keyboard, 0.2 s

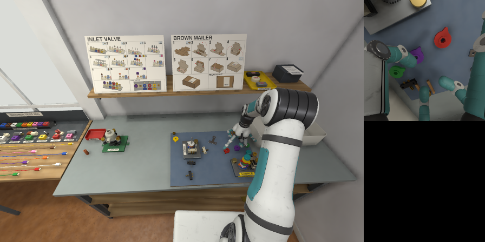R 358 752 572, 0 100 -1, -27 1 96, 48, tips 0 -32 134, 112 -37 130, 19 26 133, -19 26 133, -108 -35 134. Base. Camera 857, 0 71 71, 100 0 0

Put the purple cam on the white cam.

> d18 f39 w3 q1
